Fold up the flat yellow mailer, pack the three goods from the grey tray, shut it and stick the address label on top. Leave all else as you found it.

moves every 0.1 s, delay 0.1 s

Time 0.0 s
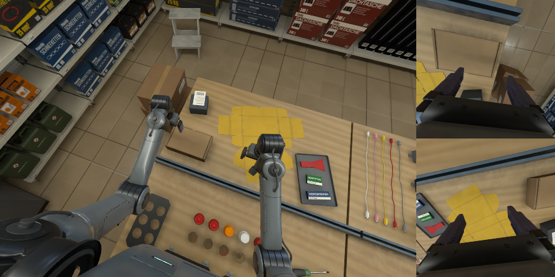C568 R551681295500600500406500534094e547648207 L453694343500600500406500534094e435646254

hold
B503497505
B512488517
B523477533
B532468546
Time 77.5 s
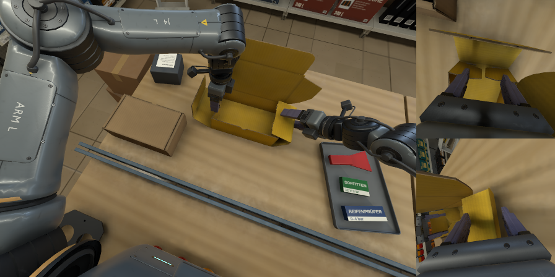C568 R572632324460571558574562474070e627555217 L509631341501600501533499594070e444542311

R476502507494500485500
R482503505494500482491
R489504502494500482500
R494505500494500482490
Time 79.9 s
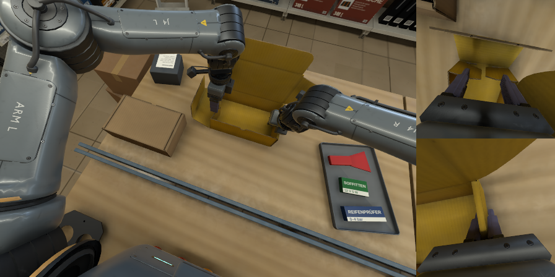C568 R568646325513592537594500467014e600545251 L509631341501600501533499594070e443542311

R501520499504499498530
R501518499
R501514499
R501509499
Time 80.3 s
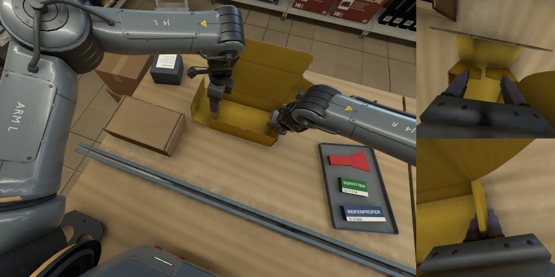C568 R568647325513592536594500467016e601547251 L509632341501600501533499594070e443542311

R502502499505500498500
R502497499
R501494498
R501495498
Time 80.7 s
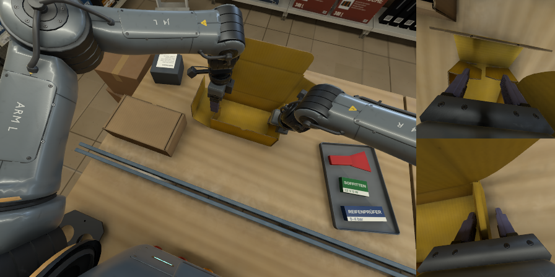C568 R568645325513592538595500468044e602546250 L509631341501600501533499594070e443542311

hold
hold
hold
hold
hold
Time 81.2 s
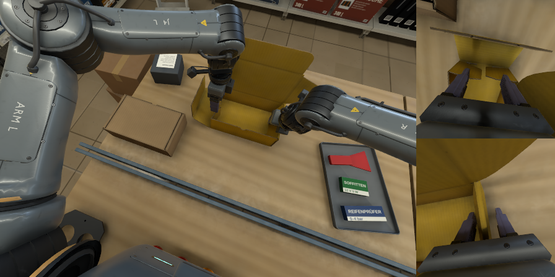C568 R568644325514591540595500468044e602545249 L509632341501600501533499594070e443542311

R501501499
hold
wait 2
R501501499500500500460
R501501499500500500460
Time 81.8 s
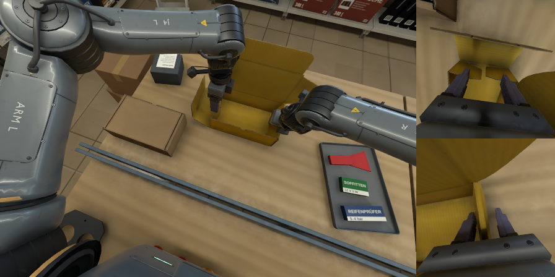C568 R568644325514591540595500468044e603545249 L509632341501600501533499594070e443542311

R500501499500500500460
hold
hold
R500501498500500500470
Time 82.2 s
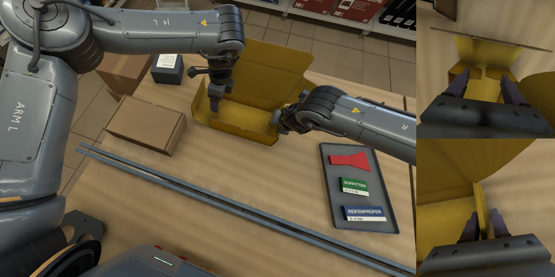C568 R568644325513591540595500468023e603546249 L509632341501600501533499594070e444542311

hold
hold
hold
hold
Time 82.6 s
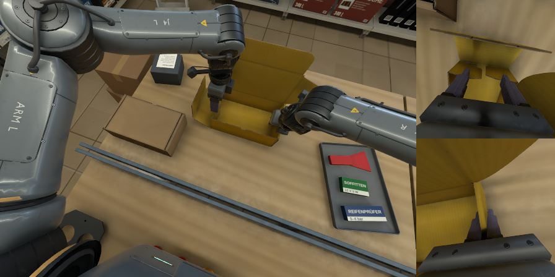C568 R568644325514591540595500468012e603546249 L509632341501600501533499594069e444542311

hold
hold
R501507499500500500508
R501514499
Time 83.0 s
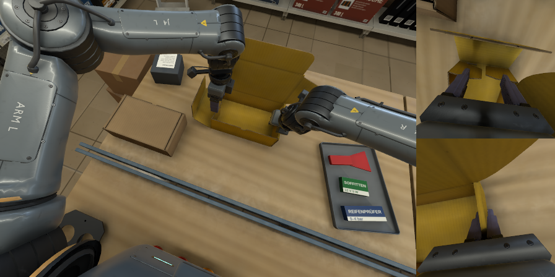C568 R568644325514591540595500467012e602546249 L509632341501600501533499594069e444542311

R501519499
R501524498
R501526498500500500508
R501526498
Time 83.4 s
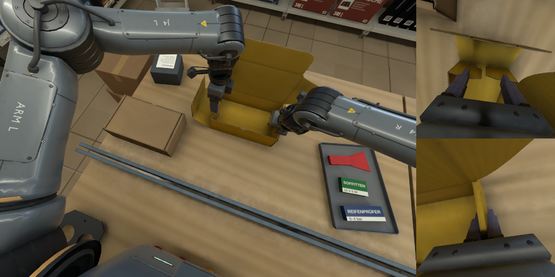C568 R568647325513591539594500467014e602547250 L509632341501600501533499594069e443542311

R501524499
R501523499503500498530
R501519500
R502513501
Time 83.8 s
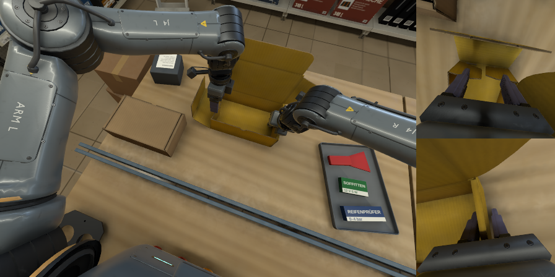C568 R568648324512593535594500467035e602548250 L509632341501600501533499594069e443542311

R502507501
R502501501
R501496501
R501492501
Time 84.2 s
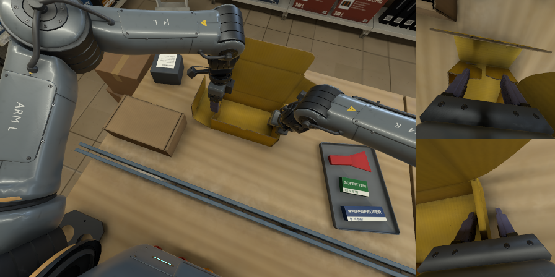C568 R568646325513592537594500467044e602547250 L509631341501600501533499594069e443542311

R500493500
Re500494498
hold
hold
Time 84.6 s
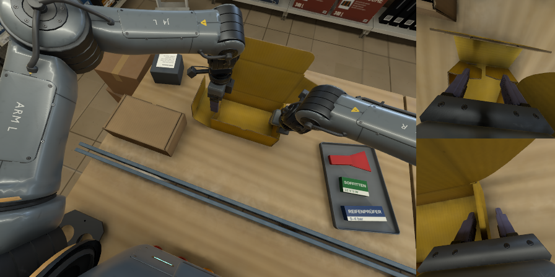C568 R569644325514591539594500467044e602545249 L509631341501600501533499594069e443542311

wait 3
R499501499
hold
R499501499
hold
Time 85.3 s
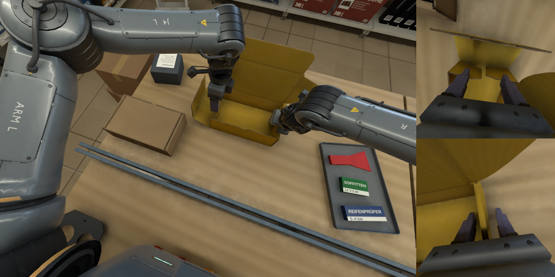C568 R568644325514591540594500467044e602545249 L509631341501600501533499594069e443542311

hold
R499507499500500500486 L496488499502508501490
R499512499 L494472501506517500500
R499509500 L494470506510527499500
L494480507513535499510e480477493
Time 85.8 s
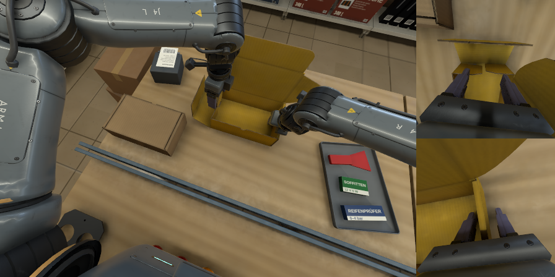C568 R568646325514591539595500467044e602546250 L508623341502600507549493587068e441537310

L495487507514538499509e477480493
L496488507514538499500
L496488506514539499500
L496489506515539498500
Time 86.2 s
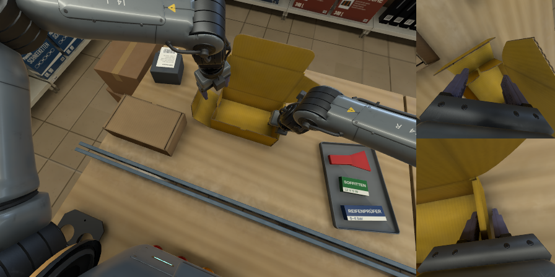C568 R568646325513591538595500467030e602546250 L506618344511597523584479550073e431529307

L494490506515538497500
L491491506513537496500e455500492
L482495509510531491500
L471500511505522486500
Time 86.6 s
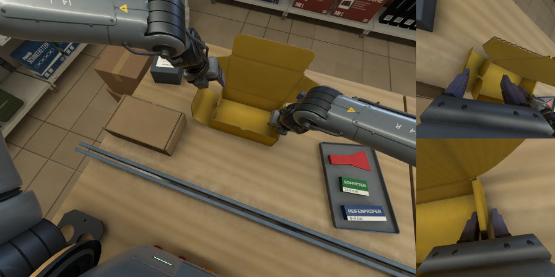C568 R568646325513591538595500467030e602546250 L503613347534589531594470484070e414528304

R500506501 L463506513500511482500
L460510514496503480500e435548481
L462517513494501481500
L467524511494500484500
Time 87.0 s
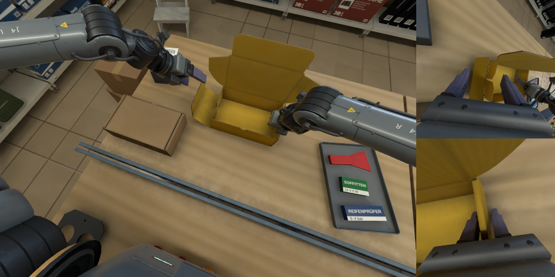C568 R568646325513591538595500468030e602546250 L487616353560576524579446472070e385543298

R501505501502500499500 L482535506496500490500
L497542501e500524504
L511528496
L519509493
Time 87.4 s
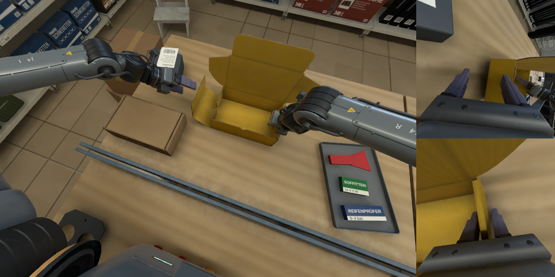C568 R568647325513591538595500468030e602546250 L481631355569569520572435474070e377556295

L525497492
L529495490
L531497489
L530501489
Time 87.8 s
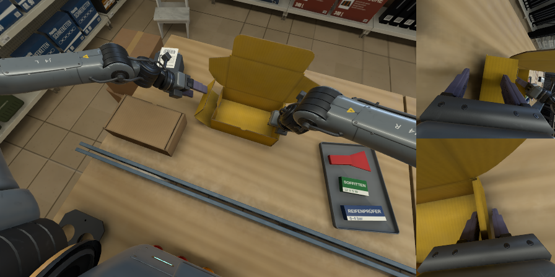C568 R568647325513591538595500468030e602546250 L493631351569569521572435474070e382557299

L528506490
L526509490500500501496e521499512
L527506490502500505500
L528501490503500509489
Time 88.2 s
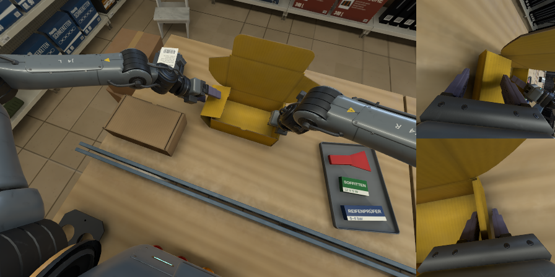C568 R568646325513591538595500468030e602546250 L505633347568570521573437474070e391557304

L526499491505500513500
L520501493506500516490
L513503495506500518500
L506504497506500519490e546476505
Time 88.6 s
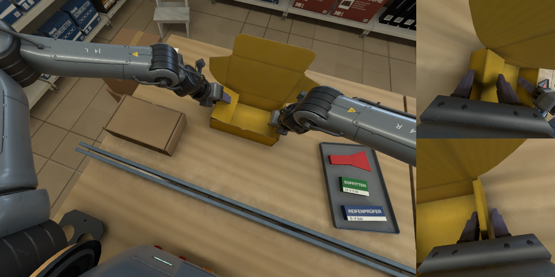C568 R568646325513591538595500468030e602546250 L514633344552581527585456470050e407551310

L502507498507500519500
L501510497506501519490
L499512498506500519488
L499514498505500517490
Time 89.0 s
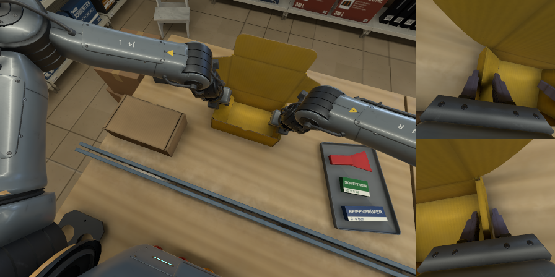C568 R568646325513591538595500468030e602546250 L514636344526589537594486467030e427542312

L497516499503500510492
L496518498500500504495
L492521499499500501500
L490522500499500500478
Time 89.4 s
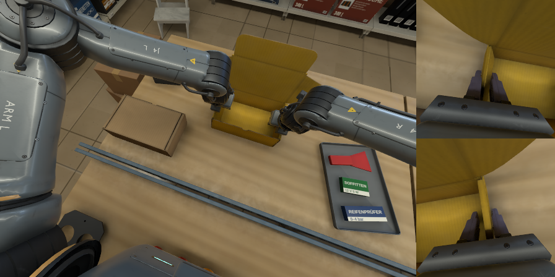C568 R568646325513591539595500468030e602546250 L513640345515590541594500467022e438541311

L490516501
hold
hold
hold
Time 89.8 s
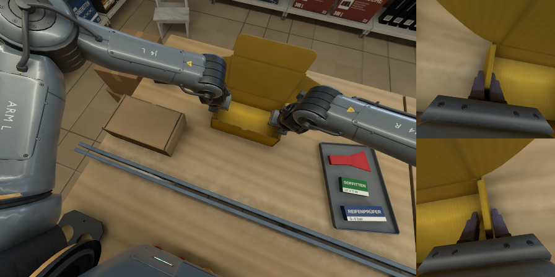C568 R568646325513591539595500468030e601546250 L512641345516590541594499467012e436542312

hold
L494518499499500502508
L494524499
L494529499499500501500
